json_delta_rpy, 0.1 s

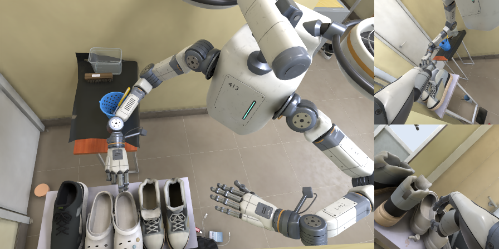R 483 -181 99, 49 37 -79, 48 64 60, 22, tips 16 31 122, 23 68 124, 6 69 124, -10 40 65, -22 39 59. L 332 189 224, 1 -21 -98, -8 97 -21, 28, tips 55 -104 74, 26 -141 100, 5 -153 102, -17 -145 97, -40 -121 87. Camera 587 52 931, -48 -20 -85, -57 81 13

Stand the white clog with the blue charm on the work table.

{"right": {"position": {"x": 3.6, "y": 2.2, "z": -12.5}, "grip": 0.24, "thumb": {"thumb_x": -0.1, "thumb_y": -2.3, "thumb_z": 1.1}, "index": {"index_x": 0.6, "index_y": 1.3, "index_z": 0.5}}}
